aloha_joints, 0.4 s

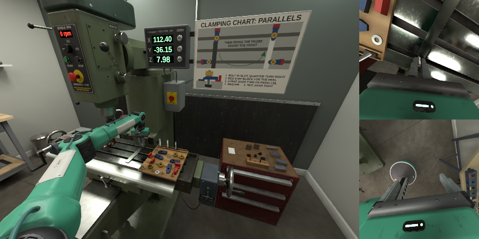R joints 162 71 -124 110 -57 115 -140, 393 -423 380, 0 0 -100, 0 -100 0, 110. L joints 76 62 -74 53 83 -89 19, 638 671 27, 1 -1 -100, -48 88 -1, 8. Torso joints 677. Base. Head 32 24. Camera 132 49 552, 77 49 -41, 53 -85 0
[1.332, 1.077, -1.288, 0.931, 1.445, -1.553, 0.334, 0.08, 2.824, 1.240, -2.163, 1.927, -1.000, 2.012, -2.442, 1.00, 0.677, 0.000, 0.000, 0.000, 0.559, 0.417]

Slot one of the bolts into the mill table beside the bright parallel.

[1.344, 1.077, -1.320, 0.922, 1.465, -1.545, 0.002, 0.00, 2.824, 1.240, -2.163, 1.928, -1.000, 2.012, -2.441, 1.00, 0.677, 0.000, 0.000, 0.000, 0.559, 0.417]
